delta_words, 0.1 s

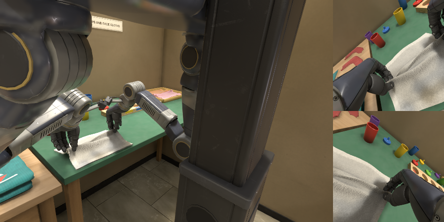R -221 376 779, -4 100 -2, -76 -2 65, 4, tips 15 35 125, 22 54 126, 4 55 126, -12 48 122, -28 50 110. L -324 374 602, 3 100 3, 77 0 -64, 4, tips 16 -37 124, 21 -55 125, 4 -56 125, -13 -50 122, -28 -51 110. Base. Camera 417, 2 33 94, 100 -7 0

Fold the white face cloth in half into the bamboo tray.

R up 16 away 1 tipaway 0 close 4t501504499i500496499m500498499r500500500l500499500 L left 5 up 16 away 4 tipaway 1 tipleft 1 close 3t499497500i500503499m500502499r500500500l500499500 B500500500
